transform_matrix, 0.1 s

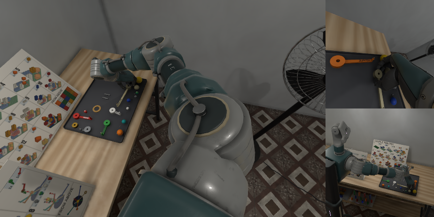R 523 -476 22, -1 -1 -100, -39 -92 1, 30, tips 15 24 124, 23 70 125, 6 70 125, -10 40 66, -21 39 60. Base. Head -62 58. Camera 86 -66 692, 25 -47 -85, -88 -47 0
matrix: 0.919 -0.395 -0.012 0.523 -0.395 -0.919 -0.008 -0.476 -0.008 0.013 -1.000 0.022; gripper: 0.030; thumb: 0.015 0.024 0.124; index: 0.023 0.070 0.125; middle: 0.006 0.070 0.125; ring: -0.010 0.040 0.066; little: -0.021 0.039 0.060
base: 0.000 0.000 0.000
head: -1.083 1.010

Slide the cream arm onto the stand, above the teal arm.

matrix: 0.919 -0.394 -0.012 0.523 -0.395 -0.919 -0.009 -0.475 -0.007 0.013 -1.000 0.022; gripper: 0.025; thumb: 0.015 0.028 0.124; index: 0.023 0.065 0.125; middle: 0.006 0.065 0.125; little: -0.022 0.039 0.059
